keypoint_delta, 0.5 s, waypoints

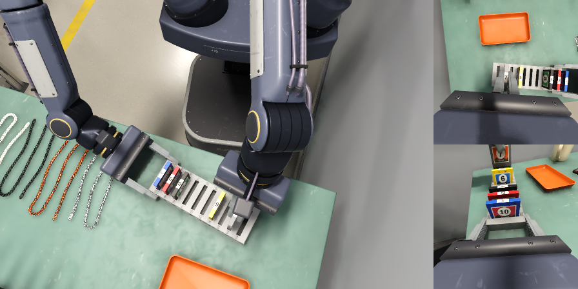R -125 682 167, 78 45 -44, -49 0 -87, 77. L 32 591 80, -21 90 -38, -88 0 48, 7. Camera 1501, -1 94 34, 100 1 0

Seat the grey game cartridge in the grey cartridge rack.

R500500500495500491505500509 L472458521490496498478498505
